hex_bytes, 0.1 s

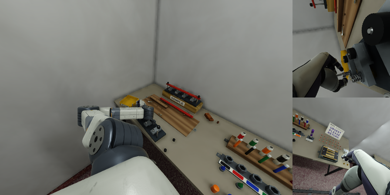R 461 175 -431, 0 100 0, 92 0 40, 96, tips 15 -12 123, 21 106 124, 4 106 125, -13 107 122, -28 104 102. L -85 543 593, -76 54 36, -41 4 -91, 11, tips 15 -28 124, 15 -66 126, 7 -43 72, -10 -40 64, -22 -40 57. Base. Head 67 36. Camera 609, 0 59 81, 100 0 0

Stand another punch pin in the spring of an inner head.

8008008008008008000008008008008008008008008008008008008008008008007CE7EA7B681880180FE418008008008008008007F47F881180080480C800800800800800800800800
